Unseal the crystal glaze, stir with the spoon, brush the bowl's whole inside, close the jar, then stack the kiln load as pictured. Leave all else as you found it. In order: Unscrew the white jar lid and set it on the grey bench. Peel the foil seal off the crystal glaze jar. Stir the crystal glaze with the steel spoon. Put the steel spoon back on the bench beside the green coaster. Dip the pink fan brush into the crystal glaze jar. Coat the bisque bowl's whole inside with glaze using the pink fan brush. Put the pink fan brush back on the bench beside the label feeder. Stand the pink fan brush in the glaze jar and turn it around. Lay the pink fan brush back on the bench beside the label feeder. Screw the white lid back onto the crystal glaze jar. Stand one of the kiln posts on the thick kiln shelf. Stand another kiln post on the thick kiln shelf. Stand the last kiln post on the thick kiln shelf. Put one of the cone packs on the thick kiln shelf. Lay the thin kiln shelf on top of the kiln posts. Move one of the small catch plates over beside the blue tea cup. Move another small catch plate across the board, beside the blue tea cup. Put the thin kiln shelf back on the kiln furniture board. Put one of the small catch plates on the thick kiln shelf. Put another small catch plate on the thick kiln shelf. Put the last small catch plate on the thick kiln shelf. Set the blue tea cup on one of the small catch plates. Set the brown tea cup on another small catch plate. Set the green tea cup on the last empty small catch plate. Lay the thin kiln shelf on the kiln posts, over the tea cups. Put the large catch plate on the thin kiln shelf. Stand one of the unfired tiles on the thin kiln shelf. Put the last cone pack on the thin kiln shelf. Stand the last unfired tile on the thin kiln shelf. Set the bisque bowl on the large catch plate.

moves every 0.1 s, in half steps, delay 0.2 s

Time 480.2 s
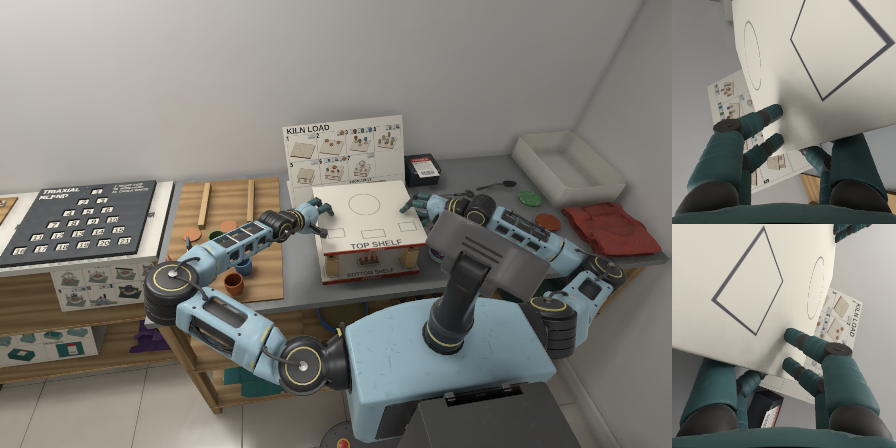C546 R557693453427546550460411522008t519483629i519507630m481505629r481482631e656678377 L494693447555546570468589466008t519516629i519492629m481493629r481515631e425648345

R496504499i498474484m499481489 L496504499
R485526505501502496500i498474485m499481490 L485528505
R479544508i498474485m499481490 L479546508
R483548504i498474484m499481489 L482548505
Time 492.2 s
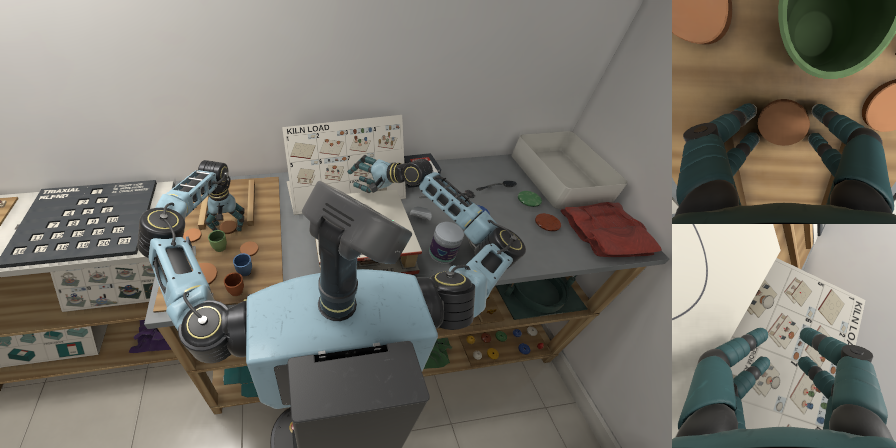C546 R520688487427546551459411522032t519476631i519525631m481524631r481476631e606679399 L413725465500600500401500485057t518537631i519463631m481464631r481537631e403656389

Lt500495500i500505500m500505500r500495500
Lt500495500i500505500m500505500r500495500
Lt500495500i500505500m500505500r500495500
Lt500495500i500505500m500505500r500495500
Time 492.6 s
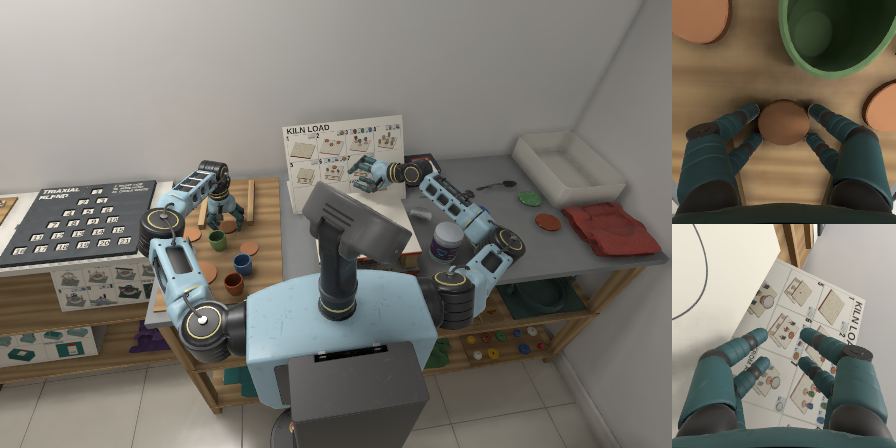C546 R520688487427546551459411522032t519476631i519525631m481524631r481476631e606679399 L413725465500600500401500485048t518531631i519467631m481469631r481532631e403656389

Lt500495500i500505500m500505500r500495500
Lt500501500i500505500m500499500r500495500
Lt500498500i500502500m500502500r500498500
Lt500495499i500507499m500508499r500493499
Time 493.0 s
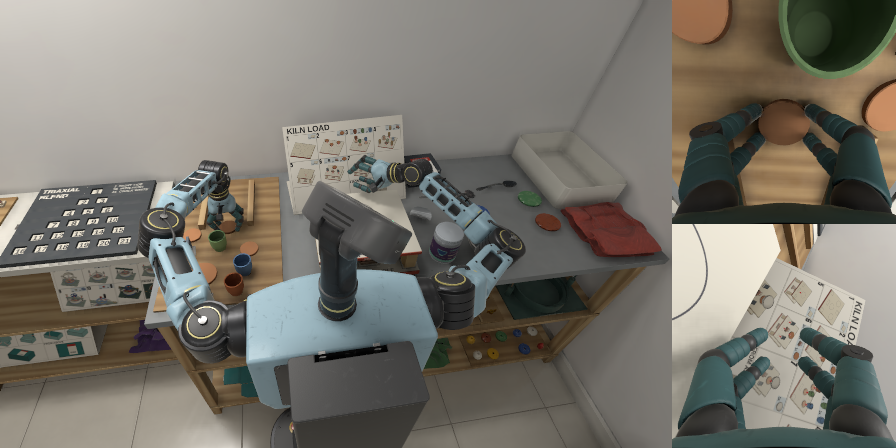C546 R520688487427546551459411522032t519476631i519525631m481524631r481476631e606679399 L413725465500600500401500485043t519529631i519470631m481471631r481529631e403656389

Lt500491498i500512497m500514497r500488497
L500498497t500490498i500514497m500515497r500486497
L498490496
L498472496t500492498
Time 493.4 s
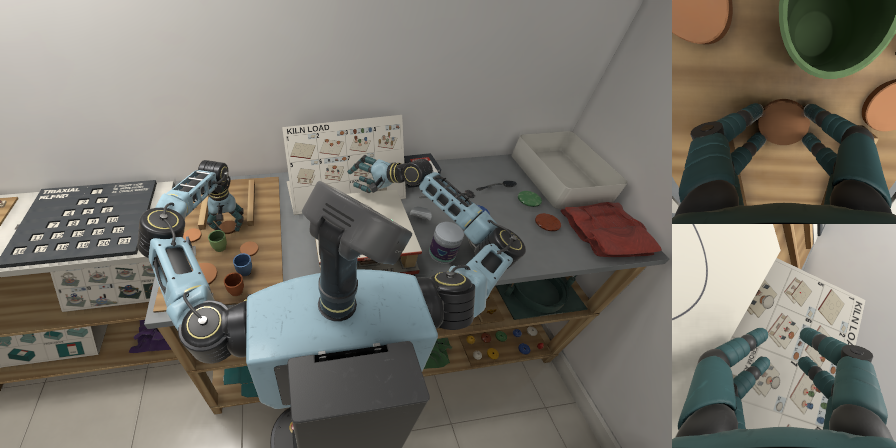C546 R520688487427546551459411522032t519476631i519525631m481524631r481476631e606679399 L413725465500600500401500485040t519528631i519471631m481472631r481528631e403656389

L500450497e506474500
L500448497
L500464497
hold
